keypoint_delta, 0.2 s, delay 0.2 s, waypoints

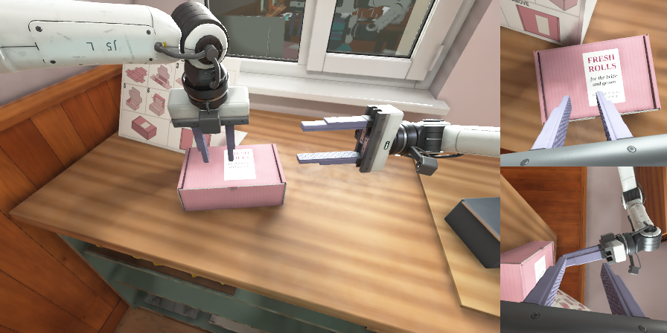R 110 259 367, -100 0 -8, -1 -99 12, 60. L -71 313 398, -2 96 28, 100 0 8, 43. Base. Camera 455, 0 66 75, 100 0 0

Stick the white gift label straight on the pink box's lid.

R499500500500502500500502500 L400460471517500499483500497 B500500500
